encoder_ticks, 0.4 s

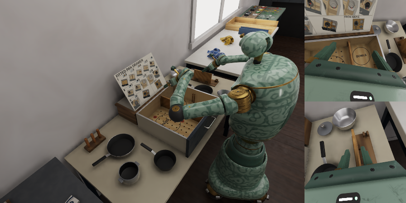R joints 29 70 -33 107 52 -50 -127, 568 -417 858, 74 2 -67, 3 -100 0, 34. L joints 83 42 -69 120 72 -91 -99, 572 115 1008, 68 -25 -69, -34 -94 0, 110. Torso joints 270. Base. Camera -63 1048 1768, 52 -58 -63, -78 -62 -8
2380,2840,1671,3267,2639,1483,603,34,2996,2524,1257,3410,2869,1018,926,110,270,0,0,2048

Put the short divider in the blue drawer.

2389,2785,1651,3207,2604,1507,573,34,2996,2524,1257,3410,2869,1018,926,110,270,0,0,2048
